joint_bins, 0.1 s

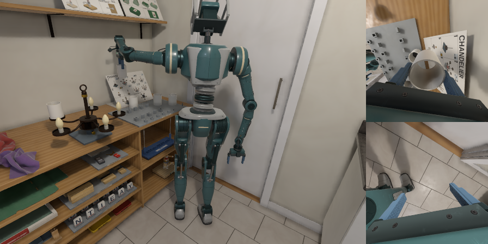R joints 2 26 -85 33 -154 9 59, 83 -329 482, 0 0 -100, 0 -100 0, 110. L joints 86 62 -59 45 -111 108 -85, 473 616 1151, 0 -1 -100, 90 43 0, 76. Torso joints 502. Base. Camera -1236 226 1421, 91 -8 -41, -6 -100 5

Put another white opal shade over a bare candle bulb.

128 128 128 128 128 128 128 255 128 128 128 129 128 128 128 154 128 119 133 140
